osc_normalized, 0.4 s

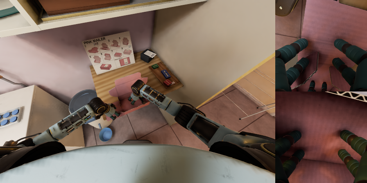R 462 15 880, 10 8 -99, -60 80 0, 60, tips 19 -39 131, 19 37 131, -19 38 131, -19 -38 131. L 351 172 888, 16 -19 -97, 79 61 1, 40, tips 18 28 131, 19 -28 131, -19 -29 131, -19 28 132. Base. Head 0 58. Camera 118 2 1556, 53 0 -85, 0 -100 0

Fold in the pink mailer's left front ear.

[0.002, 0.000, -0.001, 0.000, 0.000, 0.000, -0.10, 0.001, 0.006, 0.004, 0.000, 0.001, 0.006, 0.000, 0.000, 0.000, 0.000, 0.000, 0.000, 0.141, -0.255, -0.003, -0.017, 0.060, -0.023, 0.29, 0.000, 0.000, 0.000, 0.000, 0.000, 0.000, 0.000, 0.006, 0.003, 0.000, 0.000, 0.000, 0.000, 0.000, 0.000, 0.000, 0.000]
